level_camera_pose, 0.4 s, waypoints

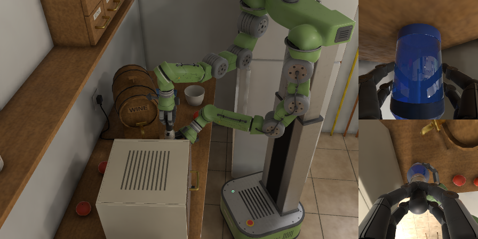R -89 1014 1183, -1 100 0, 23 0 97, 0, tips 19 -8 147, 18 9 147, -18 11 147, -18 -11 147. L -88 1202 1183, -73 51 -46, 53 0 -85, 79, tips 18 48 147, 18 -47 146, -18 -46 146, -18 46 146. Base. Camera 1286, -3 65 76, 100 4 0
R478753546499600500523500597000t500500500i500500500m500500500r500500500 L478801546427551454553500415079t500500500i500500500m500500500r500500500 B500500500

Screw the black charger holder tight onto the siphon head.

R478753546500600500589500546000t500525484i500463474m500462476r500536476 L478801546427551454553499415065t500476497i501537494m501535493r501464493
